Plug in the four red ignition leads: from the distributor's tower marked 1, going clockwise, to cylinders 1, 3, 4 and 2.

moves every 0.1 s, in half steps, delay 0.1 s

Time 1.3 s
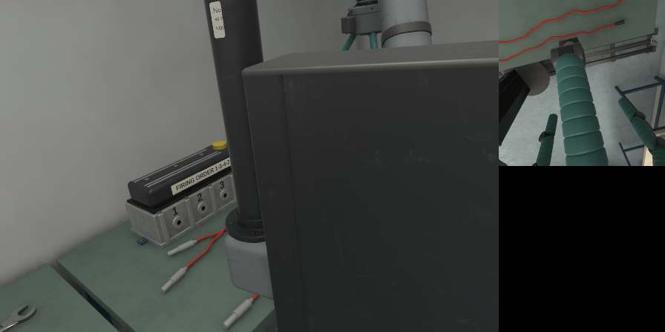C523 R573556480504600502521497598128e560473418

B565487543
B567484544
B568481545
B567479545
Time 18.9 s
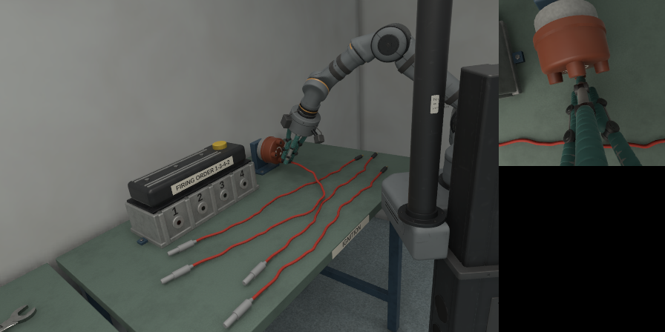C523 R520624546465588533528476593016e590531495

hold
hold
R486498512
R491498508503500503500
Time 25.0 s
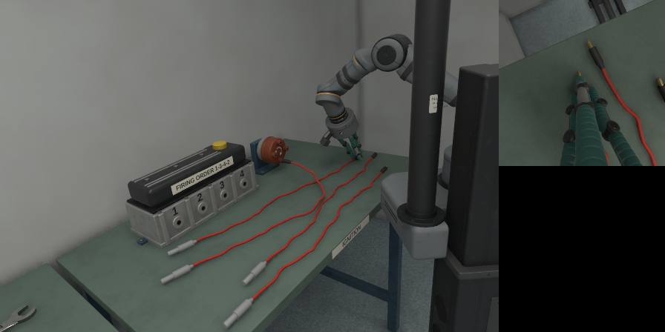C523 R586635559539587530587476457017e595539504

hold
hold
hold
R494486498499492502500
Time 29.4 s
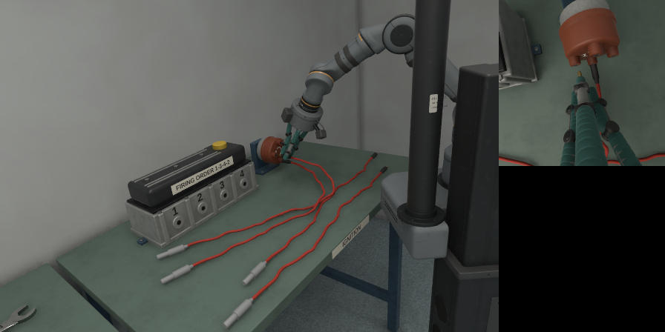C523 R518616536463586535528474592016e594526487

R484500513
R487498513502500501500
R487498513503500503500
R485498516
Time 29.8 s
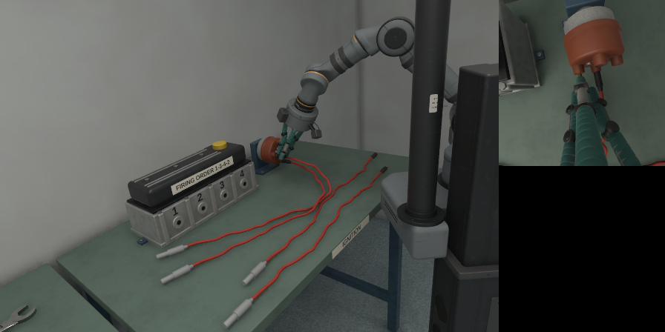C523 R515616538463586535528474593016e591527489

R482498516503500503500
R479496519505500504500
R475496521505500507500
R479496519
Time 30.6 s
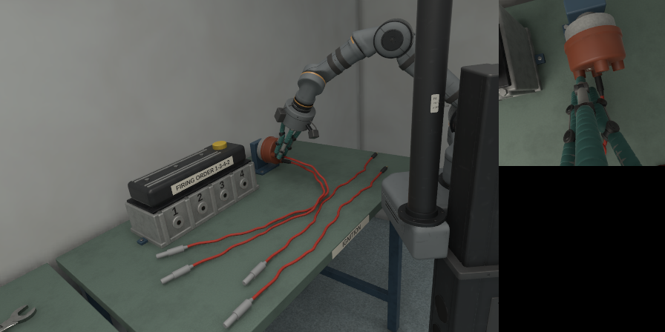C523 R514616539463586535528474592016e589528490

R504500498
R505500497500500500500
hold
hold
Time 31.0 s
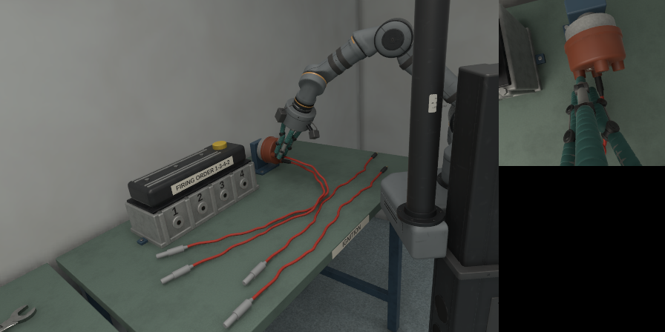C523 R514616539462586535528474592016e590528490

R504500495498500499511
hold
hold
R502500501
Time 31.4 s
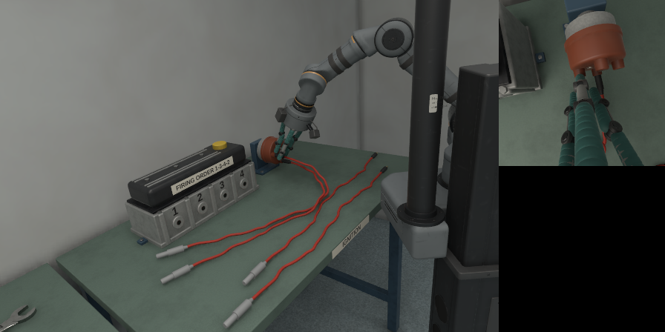C523 R514616539463586535528474593027e590528490

R503498500500502500503
R511480493500506500500
R521462486498510499500
R537454486495520496500
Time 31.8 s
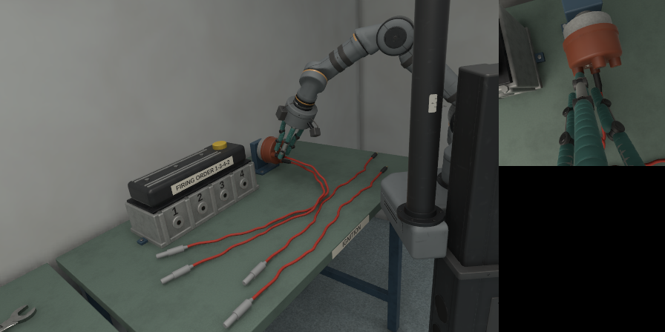C523 R516613538464586536530474592030e591527489

R550462492492530494500
R562478503492534494500
R570494515492536494500
R573504520494536495500
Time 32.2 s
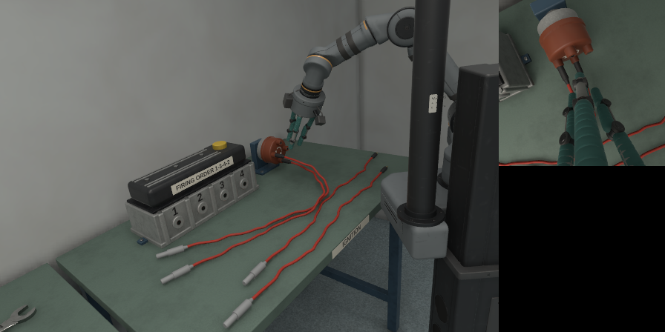C523 R528606537475589538549477584030e597522486

R572508522494536498500
R572510519494534498500
R573508520495534496500
R573508520495536496500
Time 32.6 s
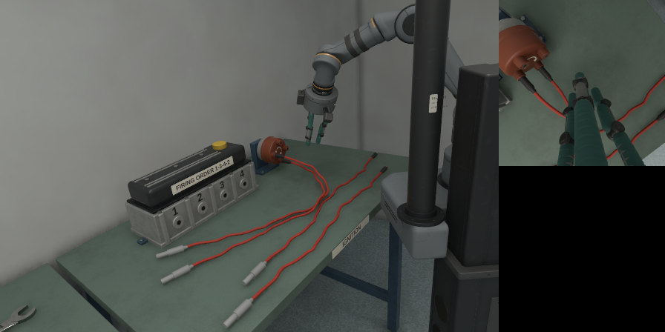C523 R544608542487591539569480569030e602521486

R572508522496536499500
R574508523500536500500
R575512522501536498500
R572514519501536498500
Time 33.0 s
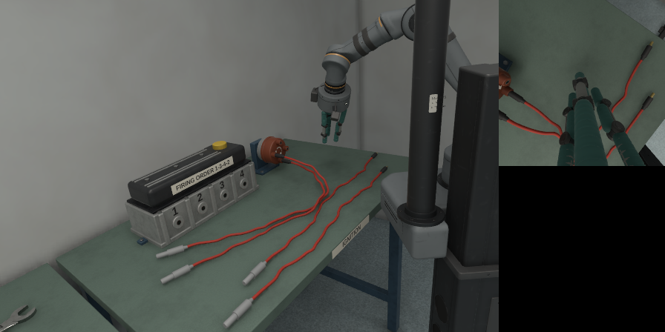C523 R560610547499592540586481548030e607520487

R572518519501536498500
R572520519503534500500
R570522518506534499500e513514503
R567524518507534498500
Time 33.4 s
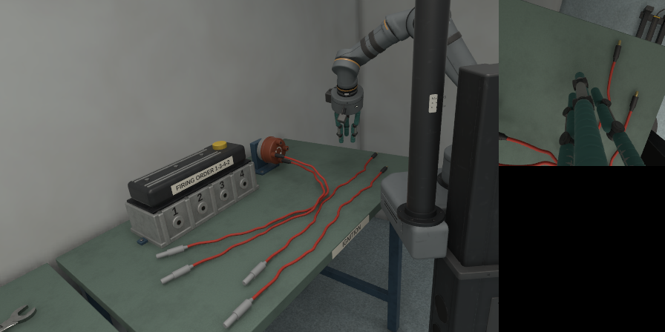C523 R576614551510591540595480523030e611520488

R566526517505534497500
R565530519507534495500
R563532517507534495500
R556528514505530497500
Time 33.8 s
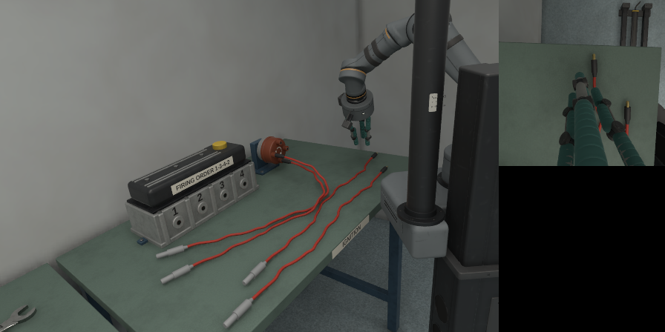C523 R591620555523589540597477496030e612524490

R542524511505524497500
R523514506504514498500
R507504501
hold
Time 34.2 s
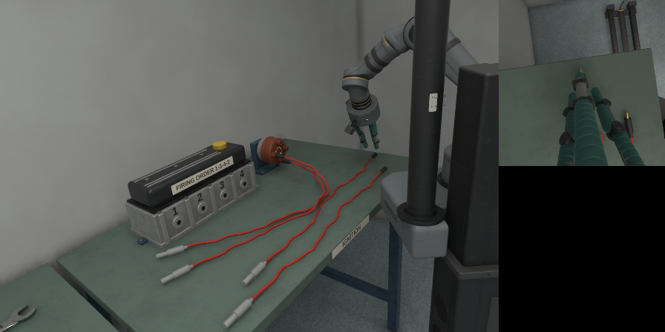C523 R599624556530587539595476481030e612527493

hold
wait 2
R503518503500500500495
R506538505500502500500
R507546508
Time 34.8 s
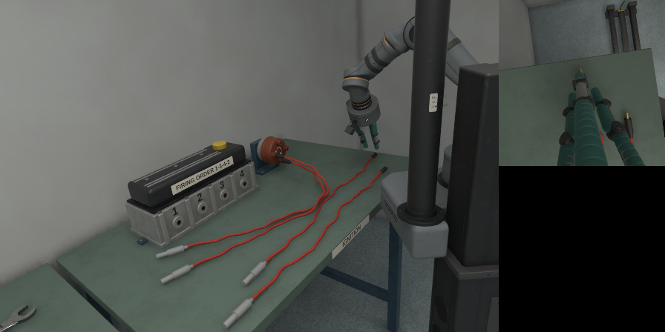C523 R599625556530587539595476481030e612528494

R507542508
R506530505500500500500
R505520504
hold
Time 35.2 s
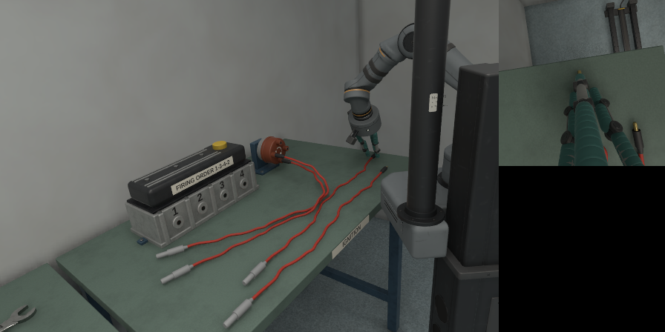C523 R601634558531587538595475480025e610532497

hold
R500502503500500500475
hold
hold
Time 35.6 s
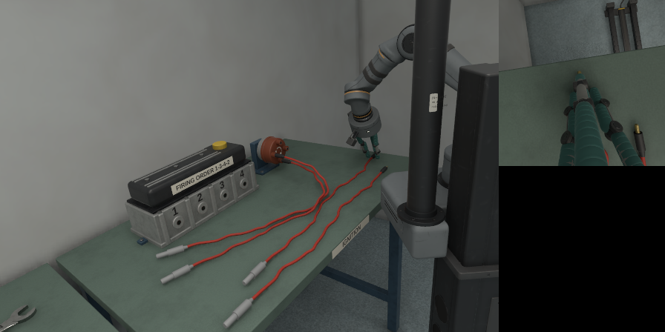C523 R601635558531587538595475480025e609533497

hold
hold
hold
hold
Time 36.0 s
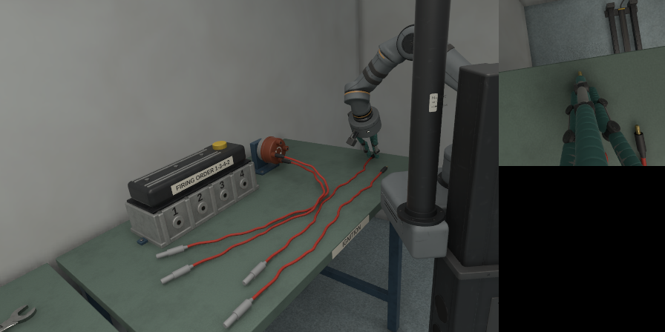C523 R601635558531587539595475480018e609533497

hold
hold
hold
hold
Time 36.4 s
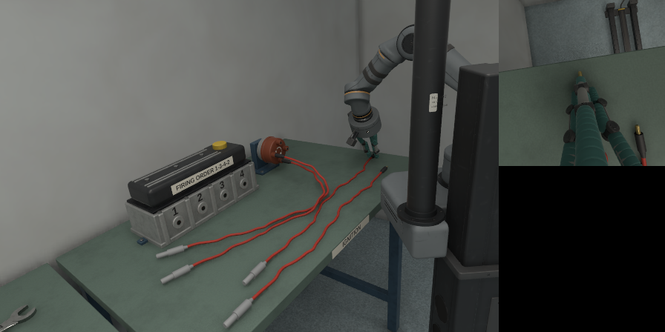C523 R601635558531587539595475480016e609533497

hold
R491482498499492502500
R484462497496482502500
R481450498493472502500
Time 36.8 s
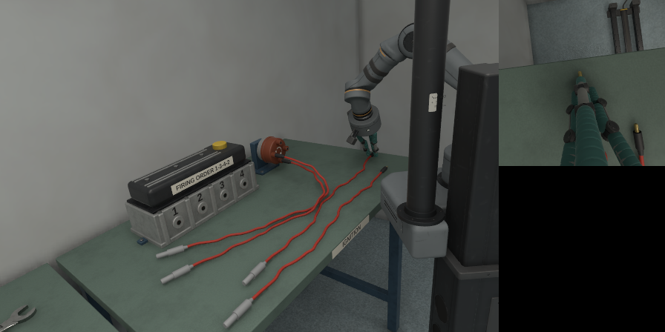C523 R599633558529587540596476484015e610532496

R477450500492466504500
R470454499492464504500
R464458497492464504500
R457464496493464502500
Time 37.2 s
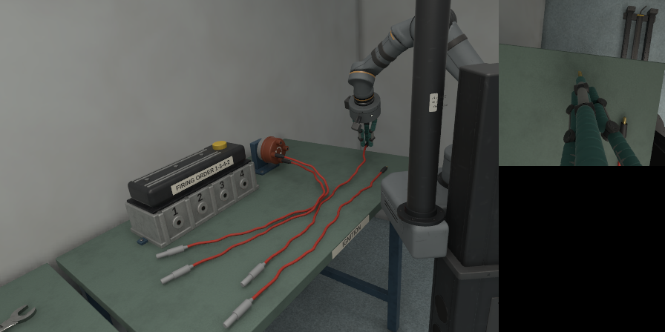C523 R594622558516590540597478511015e616524492

R451470494493464502500
R447478493494464501500
R444484493497462500500
R442488492497462500500
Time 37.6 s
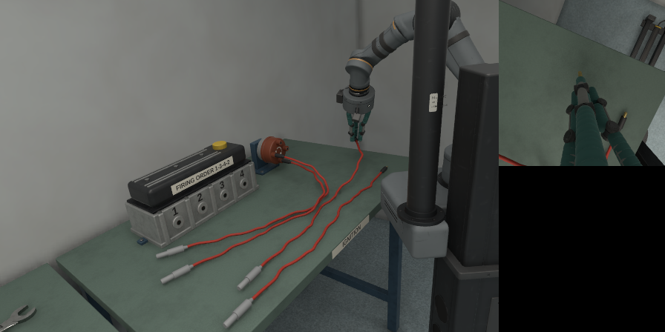C523 R583616557504592539590480538015e617521490

R442490492499462502500
R442492492502462501500
R442492492503462500500
R441492494503462500500
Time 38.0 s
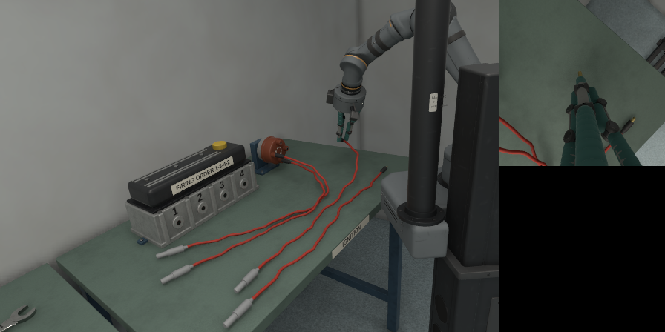C523 R570614555493592538575480563015e614520490

R443494495503464503500
R444496496505464504500
R444498496506462505500
R443498498506464505500
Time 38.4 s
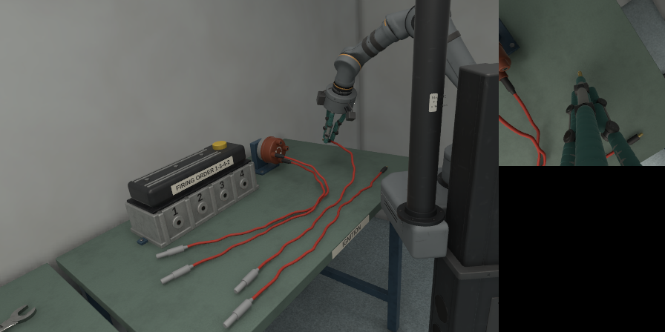C523 R557613554481591537555478581015e612520491

R443500498506464505500
R446500497508464506500
R453502498506468505500
R473500499502482504500
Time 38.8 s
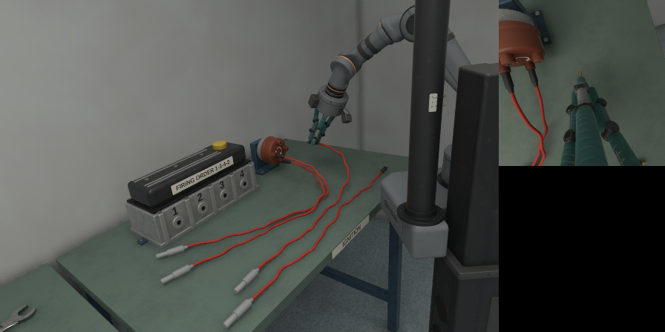C523 R545613554468588535532475591015e609521492

R492500501500494503500
hold
hold
hold
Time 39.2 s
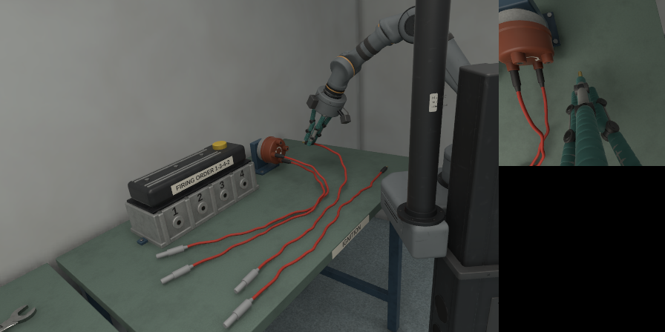C523 R543613554464587534528475593015e608522494

R480506487502500501500
R460510476503498503500e481512492
R450514470503496503500
R450512473
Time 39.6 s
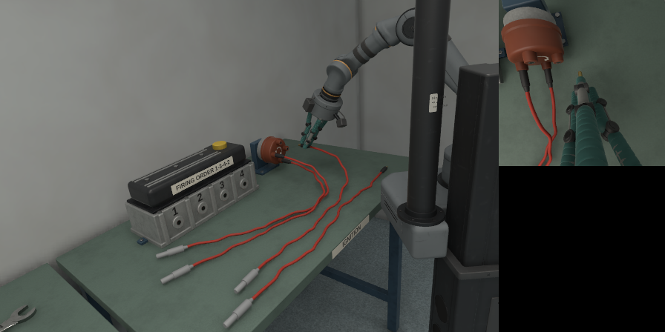C523 R537615550463586535527474593015e606523493

R459508487502498501500
R471504505502498501500
R480500512
R487500513
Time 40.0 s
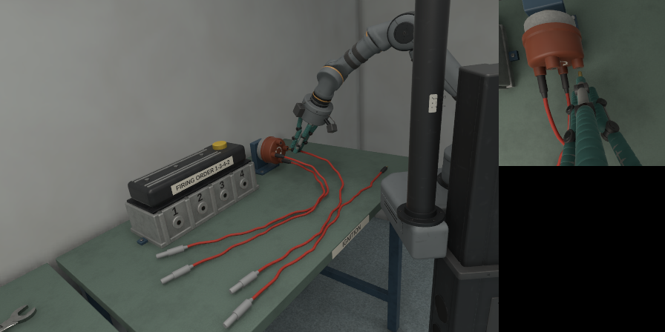C523 R529616549462586535526474593015e601525493

R487498513502500501500
R486498514503500503500
R485498516
R482498516
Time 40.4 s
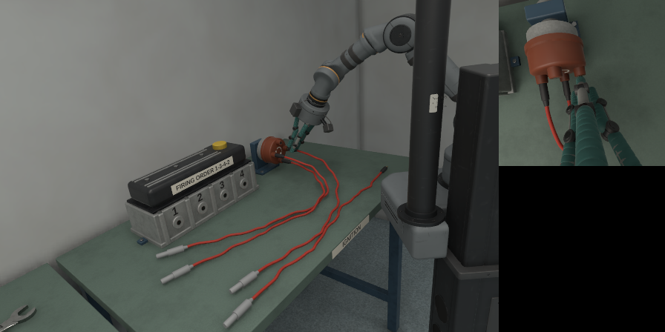C523 R526616551461585535526473593015e598527495

R479496519503500505500
R478496521
R479496519
R481496518506500505500
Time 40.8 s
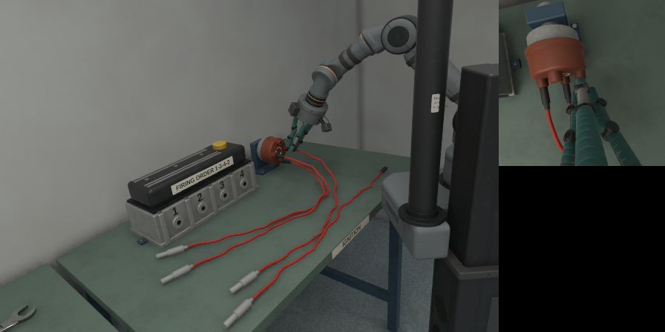C523 R526616552461586534526474593015e597527496

R484496513506500505500
R491498508503498503500
R497498503502498501500
R503500497500498500500
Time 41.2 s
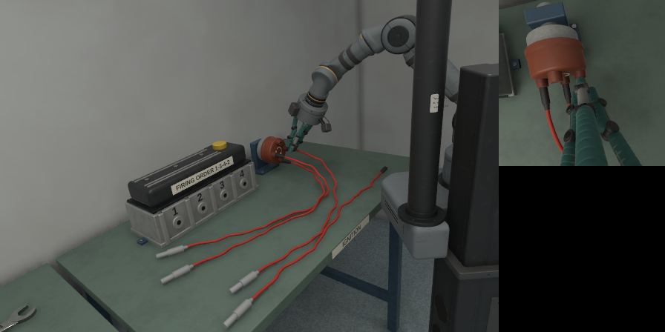C523 R526616552461585535526474593015e597527496

hold
R503500497
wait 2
R503500497498500499511
hold
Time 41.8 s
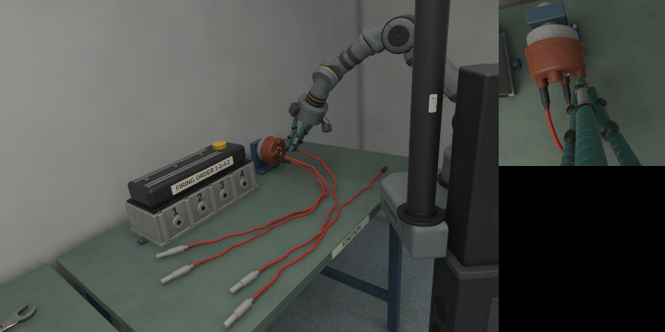C523 R526616552461585535526474593015e598527495

hold
hold
hold
hold
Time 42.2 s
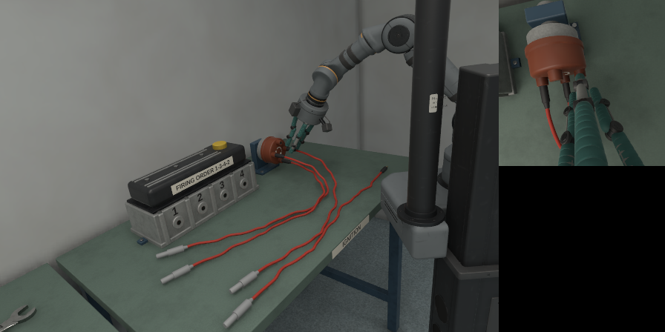C523 R526616552461585535526474593026e598527495

R507488495500504500504
R516470487498508499500
R526460480497516497500
R536460478494528495500
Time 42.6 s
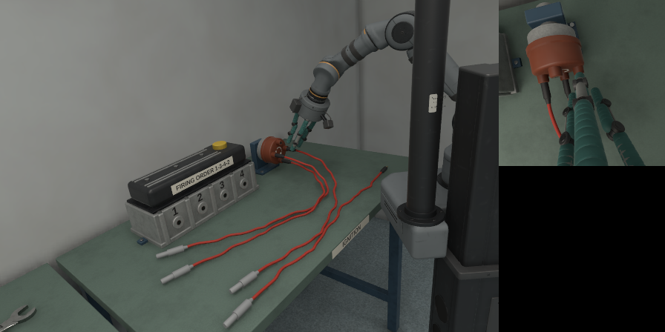C523 R528612550463586536530475592030e599525493

R546472478492534494500
R553486479492536494500
R558496480494538495500
R560504479494538495500
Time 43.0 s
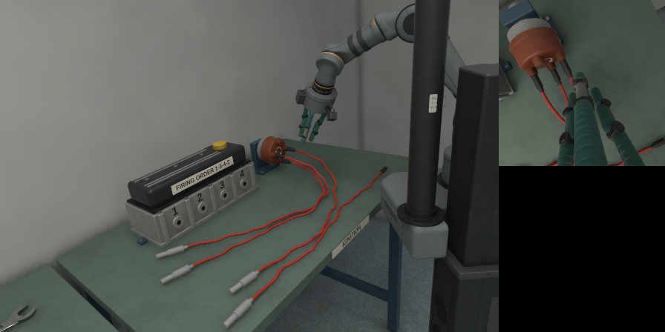C523 R539606545476589539552478583030e603520488

R560508479493536497500
R560508479494536498500
R560508479494536498500
R560510479496536499500
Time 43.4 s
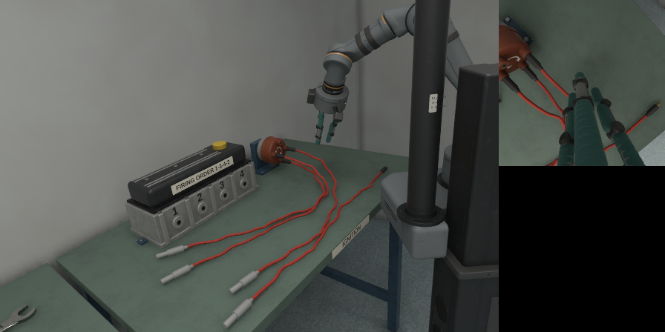C523 R552608540489591540572480566030e608518484

R563512479497538497500
R562512478498538499500
R559514478500536500500
R560516479501536498500
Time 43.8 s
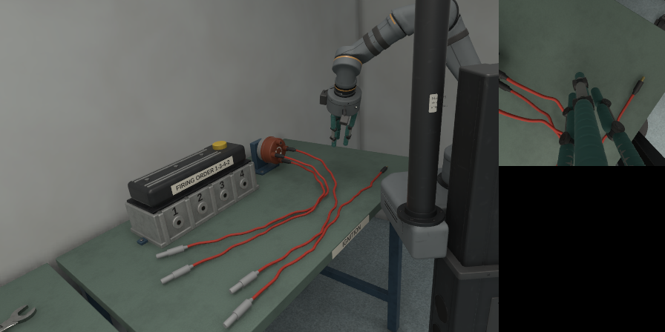C523 R566610535500591541588481543030e612517481

R560518479501538498500
R559522478501538498500e508508486
R556524478503536497500
R556526478505536497500
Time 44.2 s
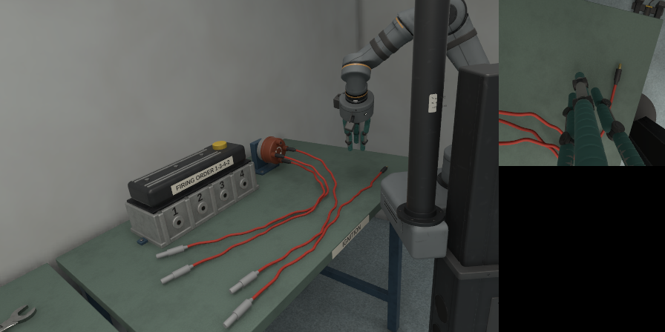C523 R579615530513591540596479516030e615517477

R555530480505536497500
R552530480505536497500
R549530480505534497500
R544530484505532494500
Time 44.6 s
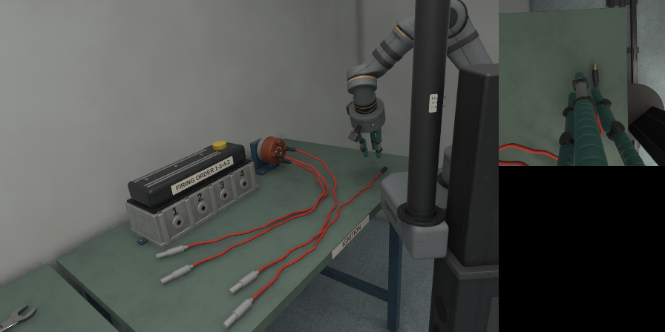C523 R591621526525588539597477489030e614519476

R532522489504524495500
R514510496
hold
hold
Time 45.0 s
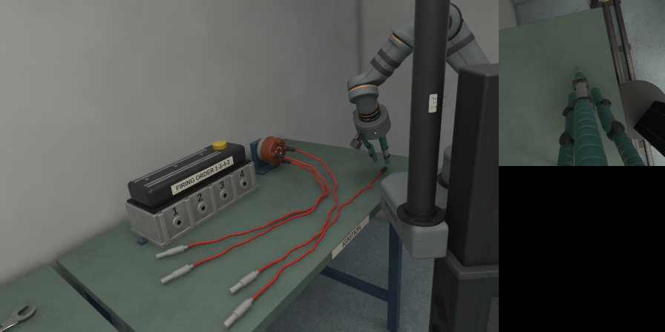C523 R596625524533587537594475475030e612521476

hold
hold
R502518501500500500495
R503536503
R503542505
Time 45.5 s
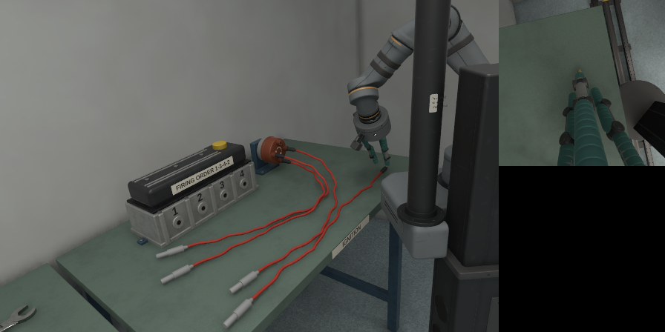C523 R597627524533587537594475475028e611522477

R505538507499498502500
R505530504
R505518504
R500508503
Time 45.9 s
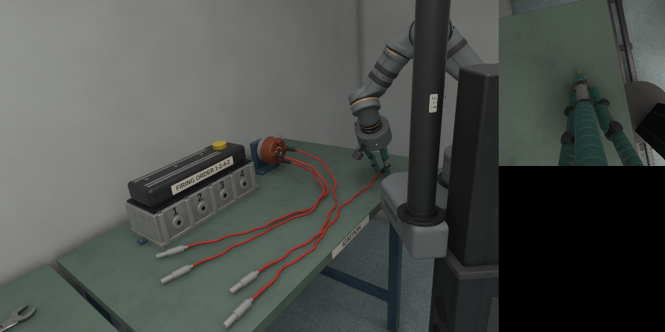C523 R598635525532587537594475476025e608526479

hold
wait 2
R500504503500500500490
R500504503500500500490
R500504503500500500490
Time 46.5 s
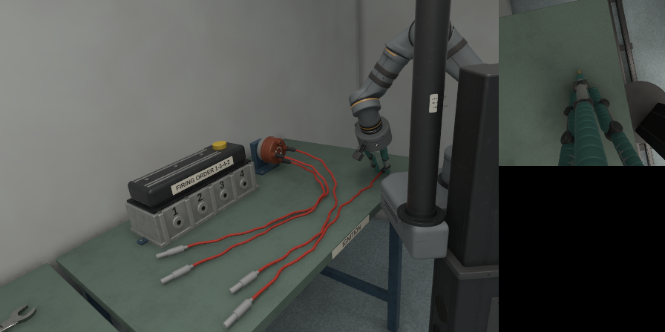C523 R598635525532587537594475476025e608526479

R500502503500500500477
hold
hold
hold
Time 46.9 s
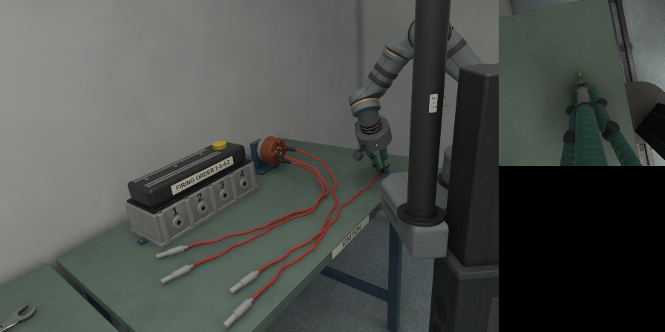C523 R598635525533587537594475476017e608526480

hold
R500502500500500500500
hold
hold
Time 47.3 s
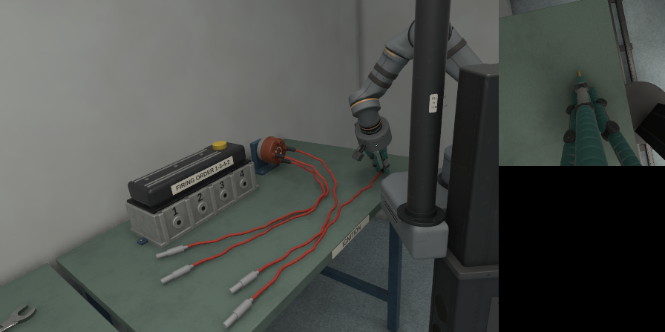C523 R598635525533587537594475476016e607526479

R492484504499492502500
R485464506496484505500
R482452506495476503500
R481450508495468503500
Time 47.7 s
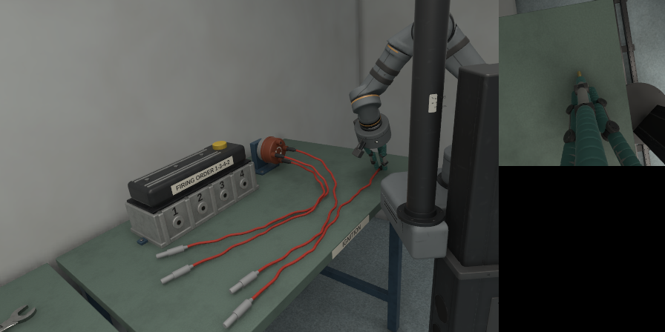C523 R596632526529588538595476482015e610524478

R474452510492466504500
R468454511492466504500
R464460512493466502500
R462464513496466502500
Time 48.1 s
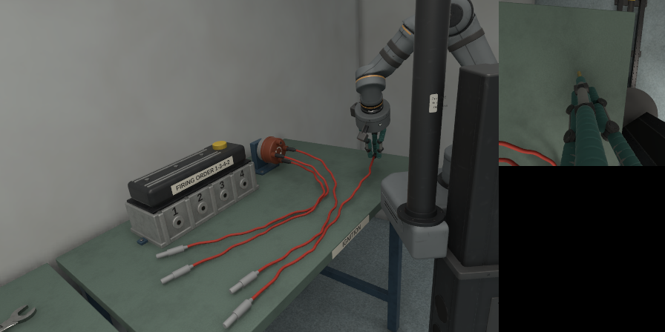C523 R591621528517591539597479508015e618517476

R457468515497466500500
R453472516497464500500
R451474517497464500500
R450476514497464500500
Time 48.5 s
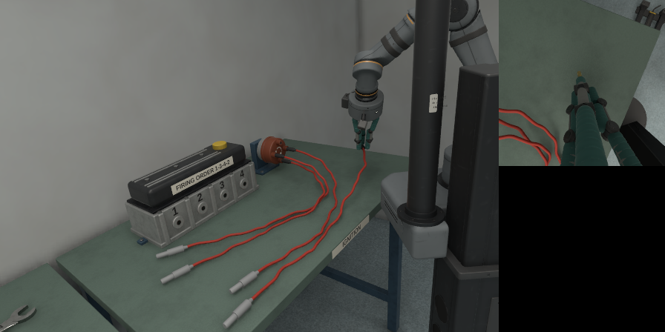C523 R581614531505592539592480534015e620515476

R449478515500464500500
R449480515502466501500
R449482515502466501500
R448482517504464501500
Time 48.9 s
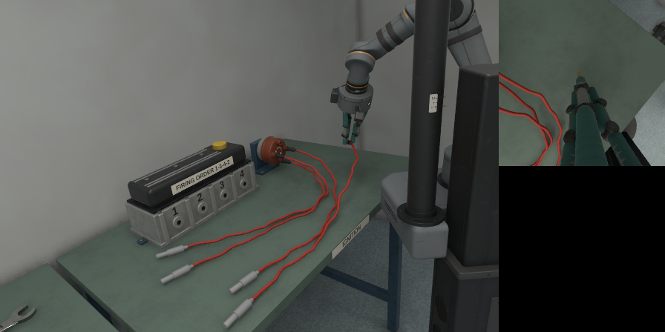C523 R570609535495592538580481557015e619515478

R448486517504464501500
R448488517506466502500
R448490517505466504500
R449492518506464505500
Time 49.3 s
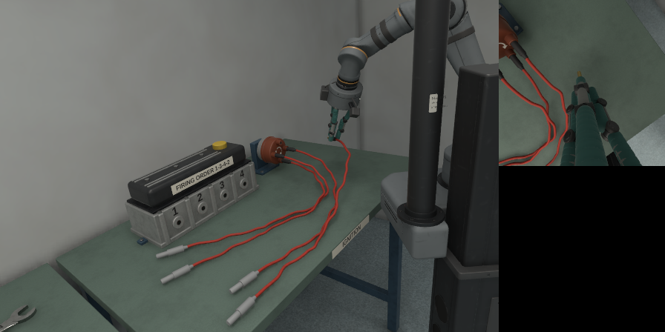C523 R558606538484591538562479576015e616515481

R449496518506464505500
R449498518506466505500
R452498518506468505500
R459498516506472505500
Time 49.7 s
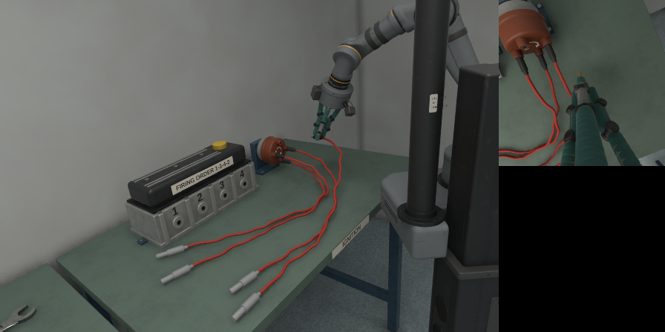C523 R547605542472589536540477589015e613516485

R475500508505482504500
hold
hold
hold
